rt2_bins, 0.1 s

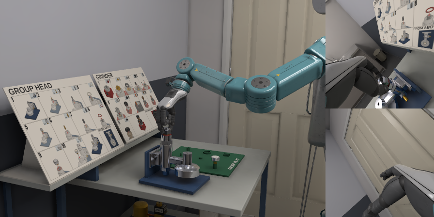R 311 -464 362, 94 33 -1, 32 -89 32, 96, tips 15 -12 123, 21 106 124, 4 106 125. L 453 597 184, 0 0 -100, 4 -100 0, 15, tips 15 -26 125, 15 -69 125, 6 -43 74. Base. Camera -304 1555 485, 62 -76 -19, -78 -63 1

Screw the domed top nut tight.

0 128 128 128 128 128 128 0 128 128 128 128 128 128 128 128 128 128 128 128 128 128 101 254 128 125 128 128 127 128 128 128 128 128 128 128
